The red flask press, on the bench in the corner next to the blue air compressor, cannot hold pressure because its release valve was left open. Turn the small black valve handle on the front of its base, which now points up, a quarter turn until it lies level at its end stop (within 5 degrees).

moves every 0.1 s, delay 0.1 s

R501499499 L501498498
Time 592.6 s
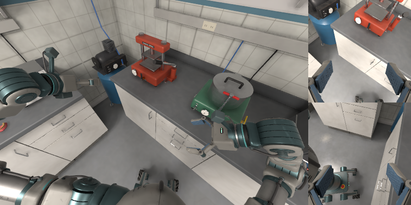C552 R533600289428564526532498595096e625624267 L429581338519561577598486487096e364589257

B503504496
B510514486
R499499500 L499500501 B519527474
B526536464
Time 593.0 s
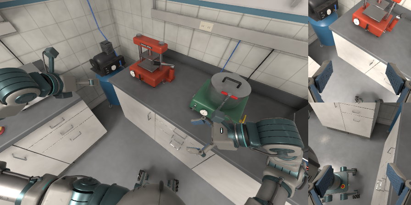C552 R532600290427563526532498595096e623624269 L429580339518561577598487487096e362589256

B530541460
B529539462
B524532468
B516520478
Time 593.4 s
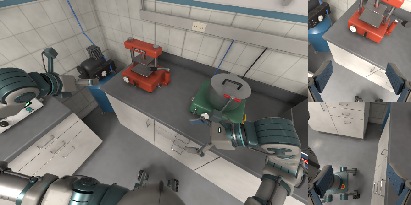C552 R532600289428565525532498595096e626623267 L429582338519561577598486487096e366591253

hold
hold
hold
hold
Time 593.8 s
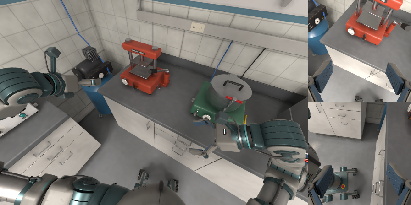C552 R535600288428564526532498595096e629624265 L432581337519561577598487487096e367587256

hold
hold
hold
hold
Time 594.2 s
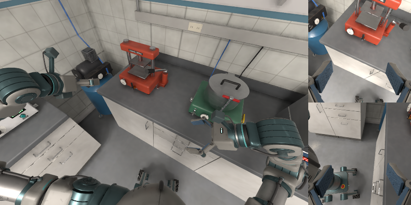C552 R532600289428564526532498595096e624624267 L429581338519561577598487487096e363589257

hold
hold
L504503506499500501500 B500500500
L504510514498501502483
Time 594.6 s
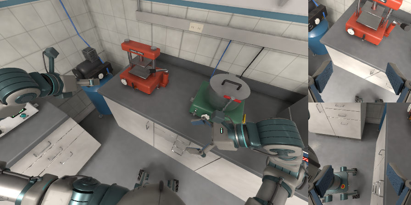C552 R533600289428564526532498595096e625624267 L429581339519561577598486487096e364589257

L503519525497502503500
L504526534497502504465
L506528537496502504500
L507528537496503504473
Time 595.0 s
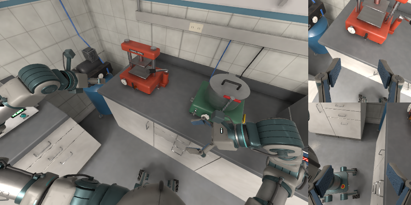C552 R533600289428564526532498595096e625624267 L430589349517565574598490485071e367585261

L507528537497503504500
L507528537497502505474
L508529537496502505500
L509529536496503504474
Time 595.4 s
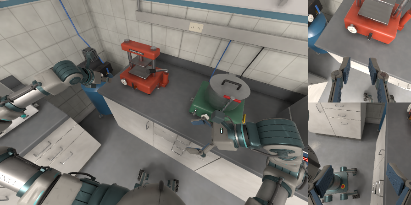C552 R533600289428564526532498595096e625624267 L433605369514573567598497482029e374577269

L508529536497503504500
L508529536497503504481
L509529536497503504500
L510529536497502504500
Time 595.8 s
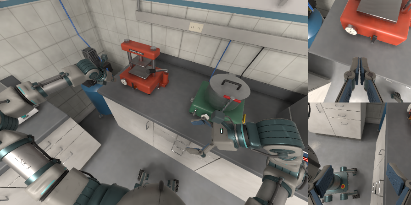C552 R533600289428564526532498595096e625623267 L436619385512578561597502478000e384572283

L511529535497502504500
L512529534497503504500
L512527531497503504500e527519535
L511523526497502503500e523522531
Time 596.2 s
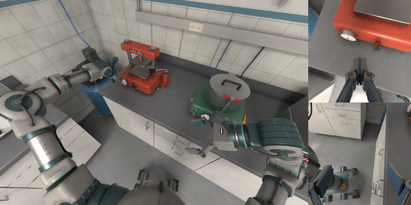C552 R533600289428564526532498595096e625623267 L439631399509582557596507474000e397574298

L509517519498501502500
L507510511500501502500
L504504504
hold
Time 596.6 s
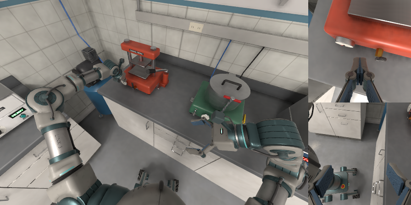C552 R533600288428564526532498595096e625623266 L443640409507585553595510472000e404581308

hold
hold
L500498499
L501501500
L502508501499500499500
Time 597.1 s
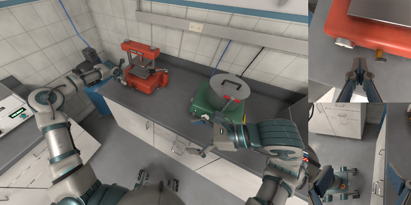C552 R533600289428564526532498595096e625623267 L443640409507584554595510472000e405581308

L505513502
L508516502
L511516500
L514512497
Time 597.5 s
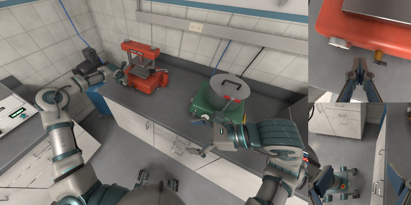C552 R533600289428564526532498595096e625623267 L445647410507585553595509472000e407583311

L517505493
L518498490e505501503
L519495488e503502502
L519498487e506499502
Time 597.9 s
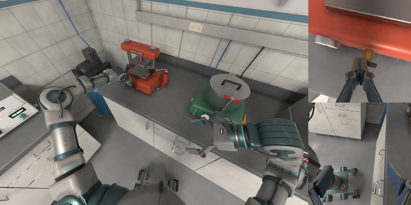C552 R533600288428564526532498595096e625623267 L453649408507585553595509472000e409584312

L519502488500500500500e509498503
L518506489e509498503
L515509490e507505506
L512511491e503510506
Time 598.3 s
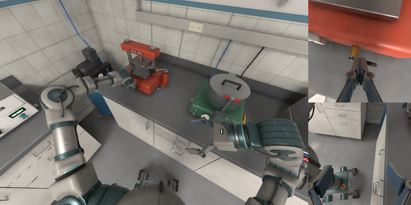C552 R533600289428564526532498595096e625623267 L460651404507584553596509472000e411582312

L509512493e501512506
L506511495
L504510496
L502509498
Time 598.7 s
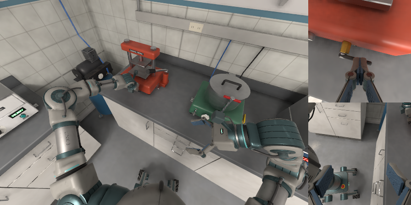C552 R533600289428564526532498595096e625623267 L464657401507584553595509472000e411585314

L501507499
hold
R500499500
hold
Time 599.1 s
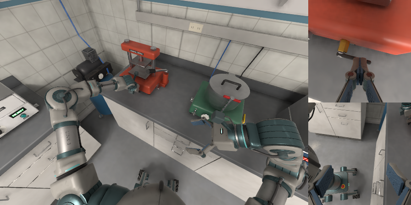C552 R533600289428564526532498595096e625624267 L464658402508584554596509472000e412586315

hold
L499495498
L497485495501500500540
L493471491503500499500
L488463485503500499540
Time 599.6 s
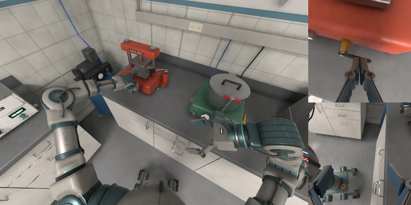C552 R532600288428564526532498595096e624623266 L463654399508584554596509472006e410584312

L483459480503500498540
L480461478503500498540
L480467480502500499540
L483475483501500499527
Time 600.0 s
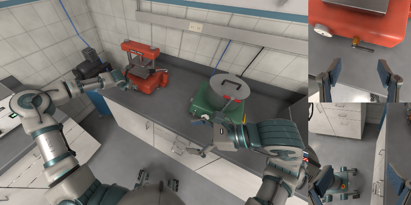C552 R532600288428564526532498595096e625623267 L457640393510581558596508472069e399578303

L491486490
L497495496
hold
hold
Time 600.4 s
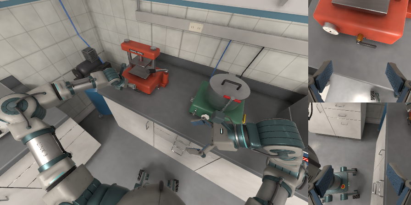C552 R533600289428564526532498595096e625623267 L453633388511580559596507472096e394577298

hold
hold
L501497498
L501496498
hold
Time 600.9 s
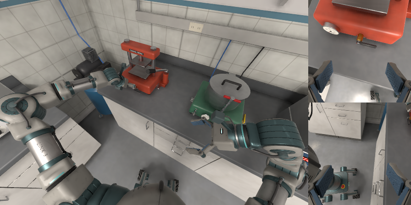C552 R533600289428564526532498595096e625623267 L453633388511580559596507472096e394577298

hold
hold
hold
hold
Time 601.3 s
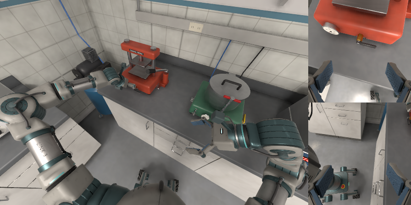C552 R533600289428564526532498595096e625623267 L453633388511580559596507472096e394577298

hold
hold
hold
hold
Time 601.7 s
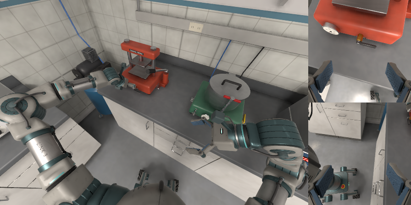C552 R533600289428564526532498595096e625623267 L453633388511580559596507472096e394577298

done
